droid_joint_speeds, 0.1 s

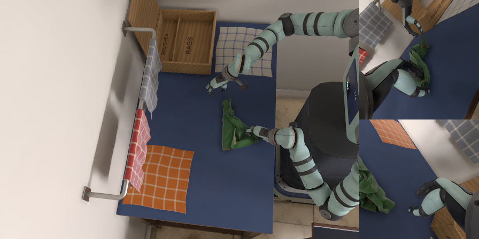R joints 51 36 -45 98 57 -87 68, 555 -104 66, -1 0 -100, 97 25 -1, 32, tips 13 17 105, 18 62 105, 4 62 105. L joints 12 25 -41 129 23 -89 60, 380 70 26, 16 -6 -99, -92 34 -17, 32, tips 13 -17 105, 17 -62 105, 3 -62 105. Torso joints 236. Base. Camera 519 560 1364, 13 -37 -92, -99 -12 -9

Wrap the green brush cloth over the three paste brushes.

[0.00, 0.00, 0.00, 0.00, 0.00, 0.00, 0.00, 0.60, 0.000, 0.000, 0.000, 0.000, 0.000, 0.000, 0.000, 0.000, 0.000, -0.02, 0.00, -0.01, 0.03, -0.01, -0.02, 0.00, 0.60, 0.000, 0.000, 0.000, 0.000, 0.000, 0.000, 0.000, 0.000, 0.000, 0.000, 0.000, 0.000, 0.00]
